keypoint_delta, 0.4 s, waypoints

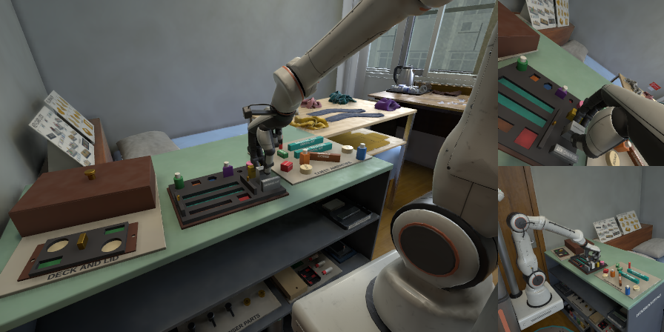R 27 345 701, 0 100 -1, -39 1 92, 21, tips 21 44 176, 34 85 178, 9 87 178, -15 61 79, -31 59 73. Base. Camera 419, -2 44 90, 100 5 0

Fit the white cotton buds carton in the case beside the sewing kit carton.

R499505493495501521506499493t501511497i499494498m500495498r500501500l501499500 B500500500
